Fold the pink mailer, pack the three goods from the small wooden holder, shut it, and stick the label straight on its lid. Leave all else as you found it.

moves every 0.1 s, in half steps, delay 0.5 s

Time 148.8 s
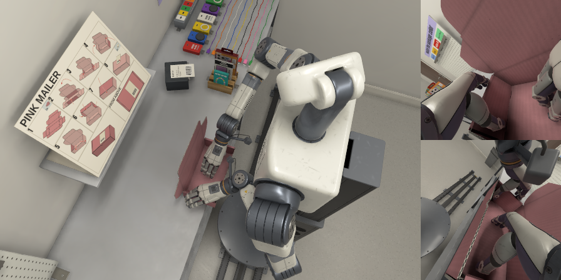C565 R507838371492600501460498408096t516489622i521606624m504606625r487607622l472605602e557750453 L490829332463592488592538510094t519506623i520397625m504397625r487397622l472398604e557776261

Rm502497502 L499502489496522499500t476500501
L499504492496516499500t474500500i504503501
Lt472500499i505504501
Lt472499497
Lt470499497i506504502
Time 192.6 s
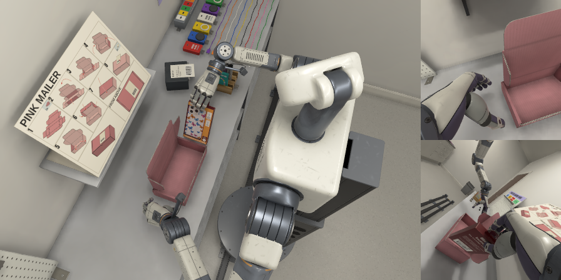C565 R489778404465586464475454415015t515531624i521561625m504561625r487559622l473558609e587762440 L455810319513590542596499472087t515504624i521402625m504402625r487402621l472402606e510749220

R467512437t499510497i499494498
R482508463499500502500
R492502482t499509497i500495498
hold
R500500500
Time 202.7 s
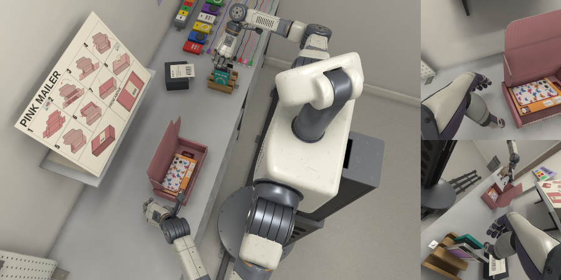C565 R515790477479598505471498404022t515529624i521566625m504565625r488567622l473569609e597735460 L455810319513590542596499472087t515504624i521402625m504402625r487402621l472402606e510749220

R502528501
R502552504
R502564504e489522491
R500550503502502501500
R500530503
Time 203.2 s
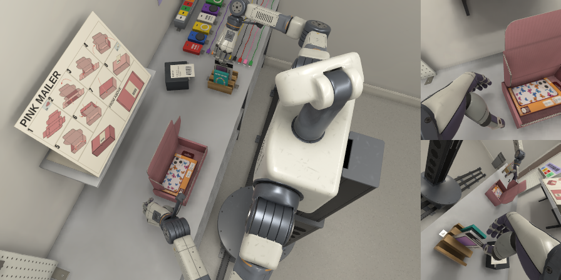C565 R516790482481598508472502404023t515528625i521566625m504566625r488567622l473569609e596734460 L455810319513590542596499472087t515504624i521402625m504402625r487402621l472402606e510749220

hold
R500500500
Rt500506500i500495500m500495500r500495500l500495500
hold
Rt500506500i500495500m500495500r500494500l500495500
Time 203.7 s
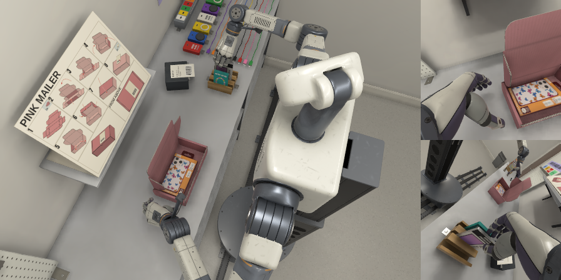C565 R516800482481598508471502404023t515528625i521566625m504566625r488567622l473569609e594738459 L455810319513590542596499472087t515504624i521402625m504402625r487402621l472402606e510749220

Rt500505500i500495500m500495500r500494500l500495500
R500500500t500505500i500495500m500495500r500494500l500495500
Rt500505500i500495500m500495500r500494500l500495500
Rt500501500i500495500m500494500r500494500l500495500
Rt501504498i500498499m500499499l500494500
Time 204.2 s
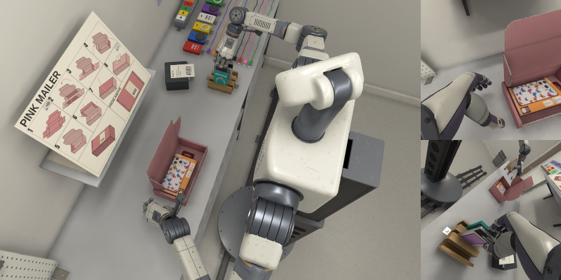C565 R516801482480598508471502404014t515533625i521562625m504561625r488562622l473564609e594738459 L455810319513590542596499472087t515504624i521402625m504402625r487402621l472402606e510749220

Rt501511496i500497498m500499498r500498499
Rt502518494i500496498m500499498r500498499
Ri500494498m500497499
Rt501515495
Rt501514495i499493497m500496498r501496498
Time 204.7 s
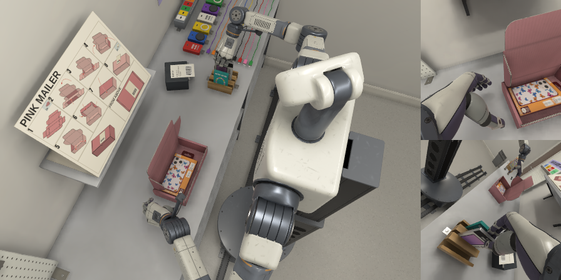C565 R516801482480598508471502404005t515535625i521556626m504555626r487554622l473557609e594738459 L455810319513590542596499472087t515504624i521402625m504402625r487402621l472402606e510749220

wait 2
R500470500
R500438500
R500408500
R501400498500500500500
R501386498
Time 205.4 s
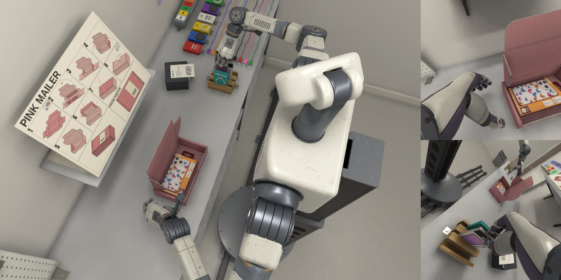C565 R516801482480598508471502404003t515538624i521556625m504556625r487554622l473553609e594738459 L455810319513590542596499472087t515504624i521402625m504402625r487402621l472402606e510749220

R498378496
R496386480493500502500
R491408458486500504500e509478505
R484448427476500509500
R475486401472500510500
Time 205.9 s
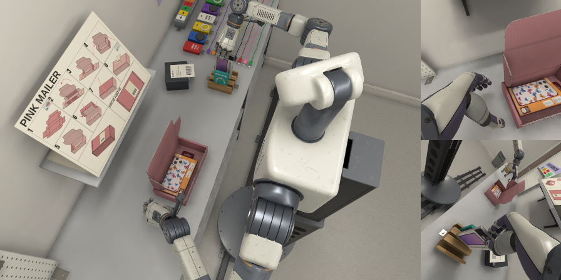C565 R516782482480598509471503404003t516538624i521557625m504556625r488553621l473553609e598730462 L455810319513590542596499472087t515504624i521402625m504402625r487402621l472402606e510749220

R468520385472500510500
R465532382475500507500
R464536383478500507500t499513495i500491497m500497499r500499499e500552473
R464538383479500509500e495550472
R462538382479500509500e492554469
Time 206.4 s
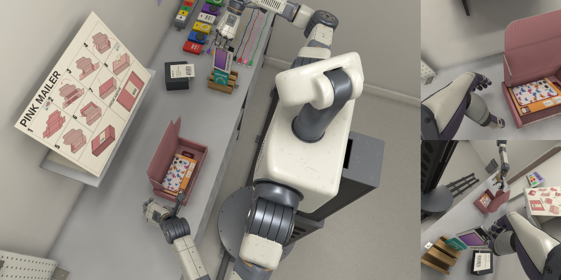C565 R513764470476597497471490405003t516538624i521557625m504556625r488553621l473553609e600728462 L455810319513590542596499472087t515504624i521402625m504402625r487402621l472402606e510749220

R461538384479500509500e488558465
R461536384479500509500e485560463
R461536384481500507500e482560460
R459536382482500508500e476560458
R455532384483500507500e470558455
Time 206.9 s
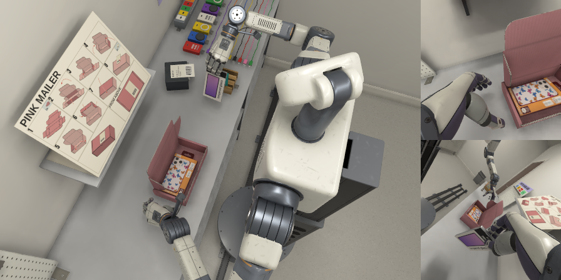C565 R505772442470593480472472408003t515538624i521557625m504556625r487554621l473553609e600741455 L455810319513590542596499472087t515504624i521402625m504402625r487402621l472402606e510749220

R451530386488500505500
R447526387490500505500
R444524385492500503500
R443522386493500502500
R443520386495500503500
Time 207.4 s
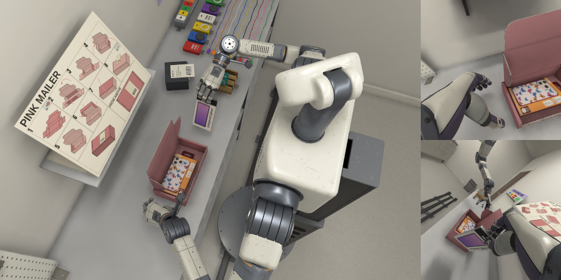C565 R495780414465587466474457414003t515538624i521557625m504556625r487554621l473553609e595754446 L455810319513590542596499472087t515504624i521402625m504402625r487402621l472402606e510749220

R443520389495500503500
R453516408
R466512436
R481508464499502502500
R492504482
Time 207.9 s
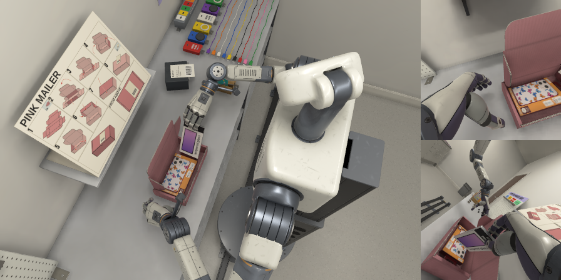C565 R482786387463584461476451416003t515538624i521557625m504556625r487554621l473553609e582766435 L455810319513590542596499472087t515504624i521402625m504402625r487402621l472402606e510749220

hold
hold
hold
hold
R487518478499494502500t498513496
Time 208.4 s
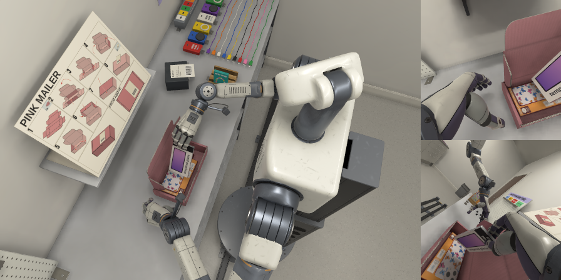C565 R474789372462583459476449418003t515538624i521557625m504556625r487554621l473553609e574772428 L455810319513590542596499472087t515504624i521402625m504402625r487402621l472402606e510749220

R476536458497488503500
R471550445497486503500
R473548455497490503500
R484542470499494502500
R493534483t499510497i499494498m500498499r501499499
R500524494500502500500t500503499i500498500m500499500r500499500
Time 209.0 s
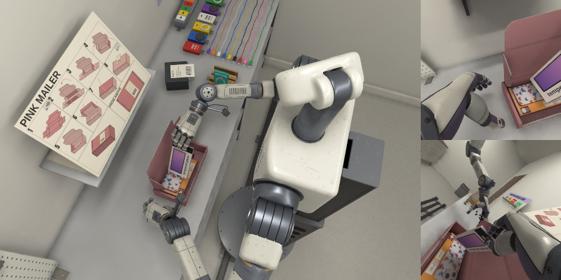C565 R473790370462583458478448417003t515538624i521557625m504556625r487554621l473553609e571773425 L455810319513590542596499472087t515504624i521402625m504402625r487402621l472402606e510749220

R503516500498506499500t500499500i500501500m500501500r500501500l500501500
R503510503497510497500t500497500i500503500m500503500r500503500l500504500
R503510503497510497500t499500500i500500499m500500499r500501500l500501500
R503510503497510497500t500499500i500501500m500502500r500502500l500502500
R505512504498508499500t500494500i500505500m500506500r500507500l500507500
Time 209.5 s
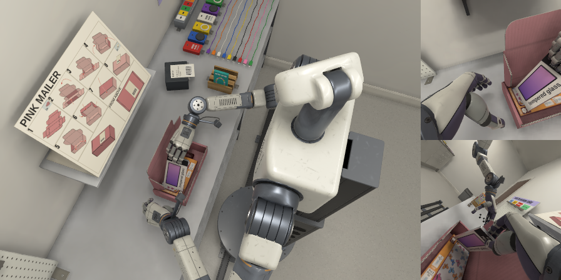C565 R469800362464582455484447417004t515538625i521557625m504556625r488554621l473553609e566775420 L455810319513590542596499472087t515504624i521402625m504402625r487402621l472402606e510749220

R505516510498506499500t500492500i500506500m500508500r500509500l500512500
R505518512t500495500i500503500m500504500r500506500l499509500
R507524517t500494500i500505500m500505500r500507500l500508500
R507526519m500504500l500506500
R507532519501500498500t501494500i500506500m500506500r500506500l500507500
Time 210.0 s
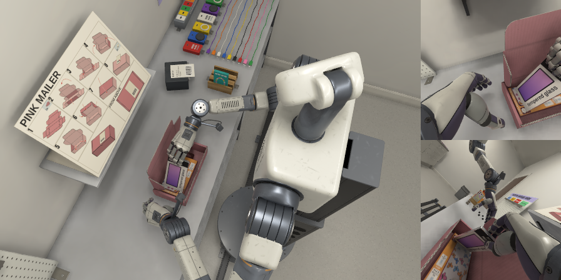C565 R469803362462581456477445419009t515535625i521559625m504558625r487557621l473556609e570776418 L455810319513590542596499472087t515504624i521402625m504402625r487402621l472402606e510749220

R505532518504500498500i500504500
R505532515t500495500i500505500m500505500r500505500l500505500
R505532515507500498500t500496500i500504500m500504500r500504500l500504500
R505534515508500497500t500495500i500505500m500505500r500505500l500505500
R505536512511500496500t500496500i500504500m500504500r500504500
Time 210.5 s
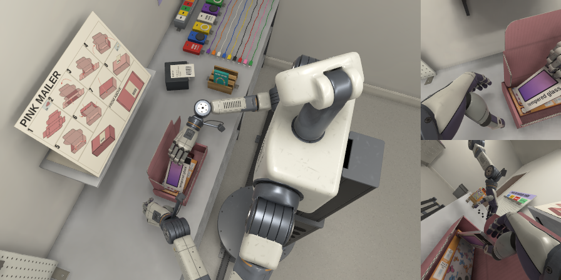C565 R471808366462581456475445420027t515526625i521568625m504568625r487569621l473570609e572776418 L455810319513590542596499472087t515504624i521402625m504402625r487402621l472402606e510749220

R505536512508500497500t500495500i500505500m500505500r500505500l500504500
R504538511508500497500t500496500i500504500m500504500r500504500l500504500
R505542512508500497500t500495500i500505500m500505500r500505500l500505500
R505544512508500497500t500496500i500504500m500504500r500504500l500504500
R507538514508500497500t500495500i500505500m500505500r500505500l500504500
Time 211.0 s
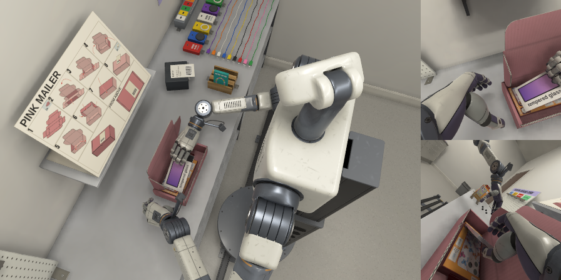C565 R472816370463584460474450418042t515518625i521575625m504575625r487576622l473578609e572776419 L455810319513590542596499472087t515504624i521402625m504402625r487402621l472402606e510749220

R505528515511500496500
R505516512
hold
hold
hold
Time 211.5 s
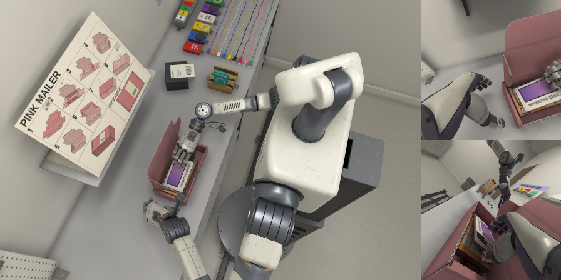C565 R473826373466587466473456414056t515511625i521582625m504582625r487583622l473585609e572776418 L455810319513590542596499472087t515504624i521402625m504402625r487402621l472402606e510749220

R500468500
R503436500
R510402501
R520392504501500498500r500498500l500498500
R530400529t500506500i500497500m500498500
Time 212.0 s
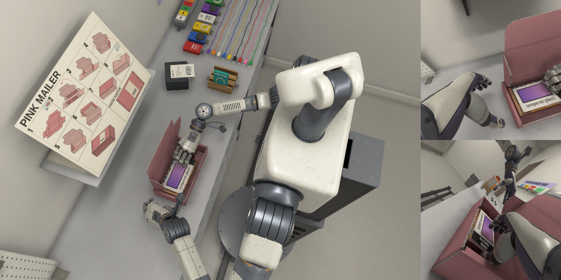C565 R474829375467589470473460413061t515509625i521585625m504585625r487585622l473587609e572775419 L455810319513590542596499472087t515504624i521402625m504402625r487402621l472402606e510749220

R538422560504502498500t500504500i500495500m500495500r500495500l500497500e542472550
R544450589504502498500l500497500
R548468603505502497500t500504499i500497500m500499500r500495500l500495500
R550478610504502495500t501517497i500492499m500496499
R549480611505502497500t500504500i500495500m500495500r500495500l499497500
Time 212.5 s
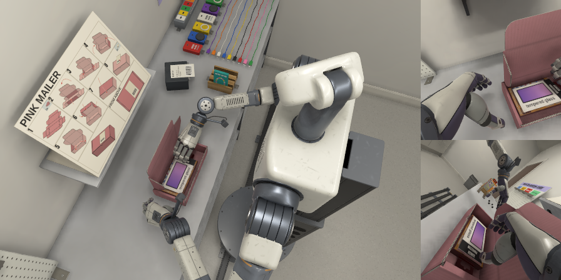C565 R476811375467590470472461412061t515509625i521585625m504585625r487584622l473586609e576772427 L455810319513590542596499472087t515504624i521402625m504402625r487402621l472402606e510749220

R549480611505502497500t500501500l500497500
R547480610507502495500t499499501i500497501m500496501r500495500l500496500
R549480611507504495500t500502500i500498500m500499500l500496500
R547480613507502495500t501512498i500494499m500497499r500496500l500495500
R546484612508502497500t500502500i500497500m500495500l500497500
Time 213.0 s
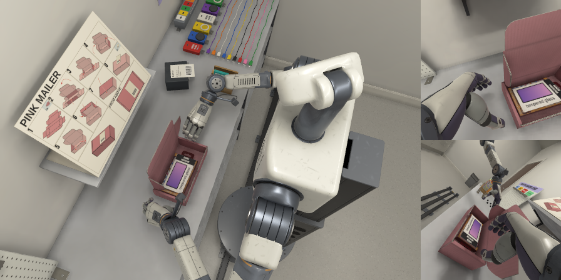C565 R487800397468591474470464412040t515522623i521576625m504579625r487578622l473580609e589762440 L455810319513590542596499472087t515504624i521402625m504402625r487402621l472402606e510749220

R543488612510500495500t500505499i500495499m500497499r500497500l500497500
R540494615514498493500t499497501i500499500m500497500
R536500614517496493500t500505500i500497500m500499500r500499500
R532506615522496493500t500498501i500501501m500499501
R531512614524494491500t500505499i500497500m500499500
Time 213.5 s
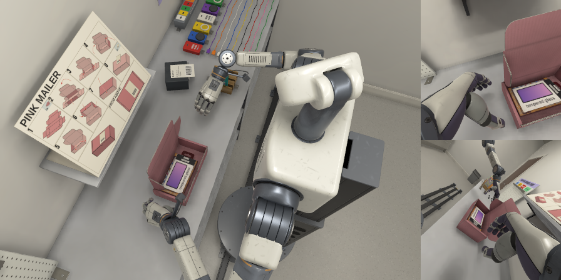C565 R499796423470593479467470411030t516527623i521570625m504574625r487572622l473574609e598750449 L455810319513590542596499472087t515504624i521402625m504402625r487402621l472402606e510749220

R529514616525494493500t500496500i500502500m500499500
R527514612525494493500
R522512593521494494500t500496501
R516508570515496495500
R510506538508498497500
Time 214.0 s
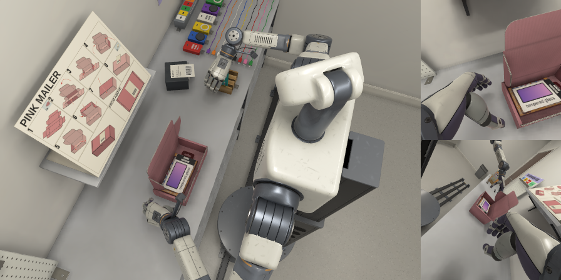C565 R508795451475596491468483407027t515527624i521568625m504570625r487569622l473572609e600740455 L455810319513590542596499472087t515504624i521402625m504402625r487402621l472402606e510749220

R504502520507498498500
hold
R500500503
hold
hold
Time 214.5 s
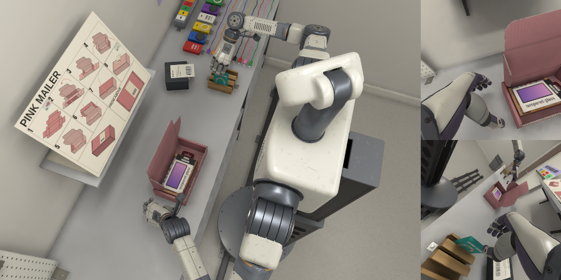C565 R513798473479598505472499404030t515524624i521569625m504569625r487569622l473572609e597736459 L455810319513590542596499472087t515504624i521402625m504402625r487402621l472402606e510749220

R498528499
R498554496
R498566496501500498500
R498552499
R498530499
hold
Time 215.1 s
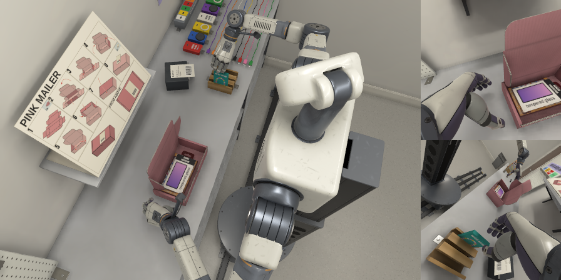C565 R514798475480598507472502404030t515524625i521569625m504569625r487569622l473572609e596736459 L455810319513590542596499472087t515504624i521402625m504402625r487402621l472402606e510749220

hold
Rt500507500i500494500m500495500r500494500l500494500
Rt500512500i500488500m500489500r500489500l500488500
Rt500503499i500499500m500499500r500495500l500495500
Rt500507498i500497499m500498499r500495500l500495500
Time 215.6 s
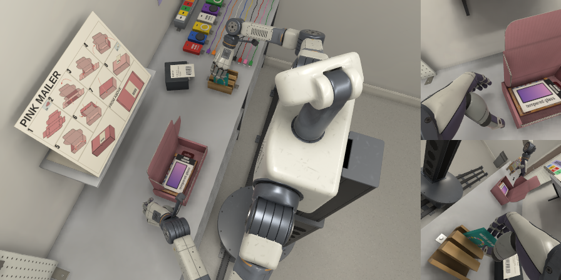C565 R513810474481598508473502404030t515524625i521569625m504569625r487569622l473572609e594742457 L455810319513590542596499472087t515504624i521402625m504402625r487402621l472402606e510749220

Rt500501500i500498500m500499500r500497500
Rt500506499i500494499m500496500
Rt501510497i500493498m500496499
Rt501512496i500493498m500497499r500497500l500497500
hold
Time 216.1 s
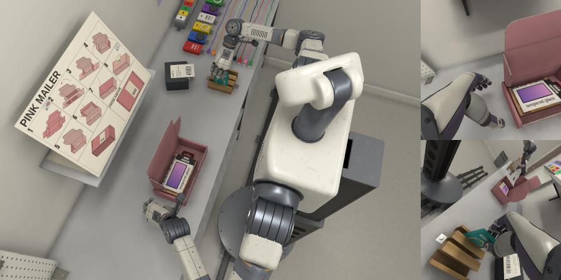C565 R513810474481598508473502404016t515532624i521563625m504563625r487562622l473563610e594742457 L455810319513590542596499472087t515504624i521402625m504402625r487402621l472402606e510749220

Ri499493498m500498499r501497499
Rr501497499l500499500
hold
Ri500493498
hold
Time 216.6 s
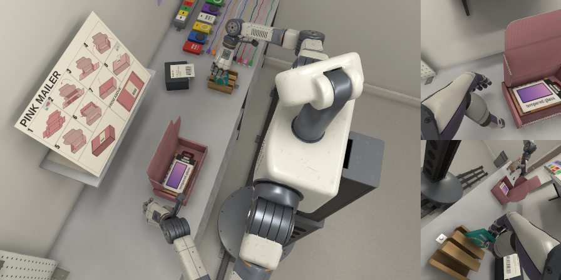C565 R513809474481598508473502404008t515537623i521560625m504560624r487558622l473559610e594742457 L455810319513590542596499472087t515504624i521402625m504402625r487402621l472402606e510749220

R500482500
R500454500e512470513
R502422501
R502406501
R499410489493500502500
R496430468481500507500
R487460439471500509500
R478484409470500511500
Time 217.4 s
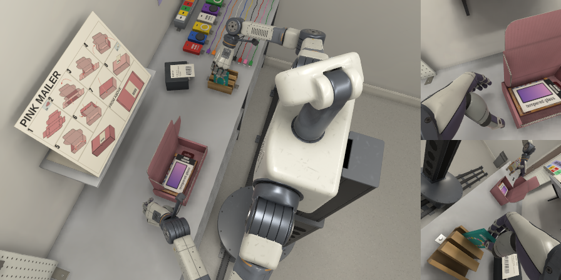C565 R513804474481598508473503404008t516536623i521559625m504559624r488557622l473558610e596737459 L455810319513590542596499472087t515504624i521402625m504402625r487402621l472402606e510748220

R468496390472500510500
R463502381476502509500e503540476
R462502376478502507500
R460502378481502507500
R460502378479500509500
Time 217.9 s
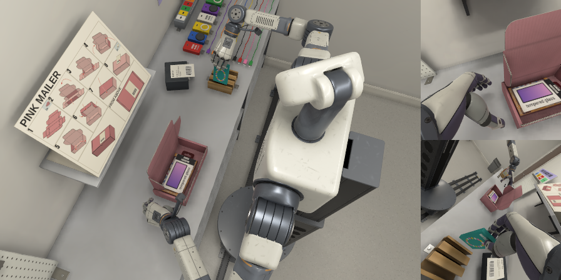C565 R512788466477597496473490404008t516536623i521560625m504559624r488557622l473558610e599735459 L455810319513590542596499472087t515504624i521402625m504402625r487402621l472402606e510749220

R459502379481500507500
R459502379481502507500
R458504381482502505500
R455508378483502507500
R451512380485500505500
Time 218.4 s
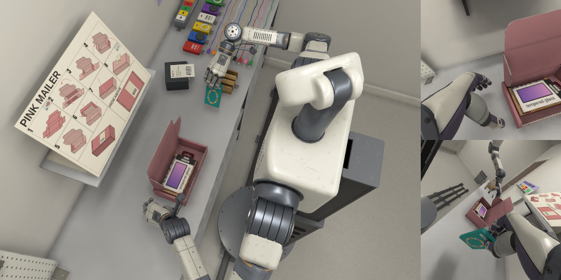C565 R503788438470593479473471408008t516537623i521560625m504559624r488557622l473558610e598746452 L455810319513590542596499472087t515504624i521402625m504402625r487402621l472402606e510749220

R445516383488500505500
R442520383492500503500
R440520386493500502500
R440522386493500502500
R448520402495500503500
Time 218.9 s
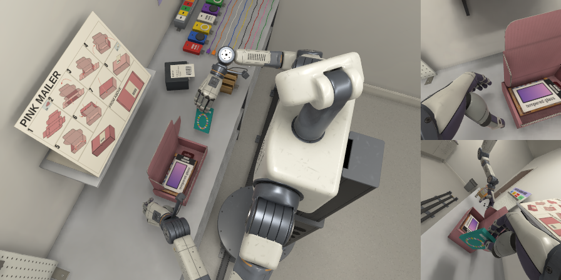C565 R493789409465588467474457414008t516537623i521560625m504559624r488557622l473558610e592758443 L455810319513590542596499472087t515504624i521402625m504402625r487402621l472402606e510749220

R459516422495500503500
R473510452
R485506474
Rt499510497i499492497m501499500r500497498l500499500
hold
